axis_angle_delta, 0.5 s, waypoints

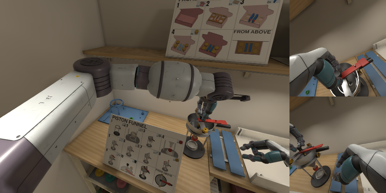R 517 -446 175, 27 71 -65, 93 -36 0, 10, tips 21 37 153, 23 80 154, 8 54 93. L 645 -257 289, 0 -2 -100, -99 12 0, 30, tips 22 -33 153, 30 -83 155, 6 -83 154. Base. Camera 138 10 695, 85 9 -52, 10 -99 0

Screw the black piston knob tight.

right position: 0.0 0.0 0.0; gripper: 1.0; thumb: 0.0 0.0 0.0; index: 0.0 0.0 0.0; middle: 0.0 0.0 0.0
left position: 0.0 -0.1 0.0; rotation: 0.03 0.00 1.00 38.9; gripper: 2.9; thumb: 0.0 0.0 0.0; index: 0.0 0.0 0.0; middle: 0.0 0.0 0.0
base: -0.1 0.0 0.0
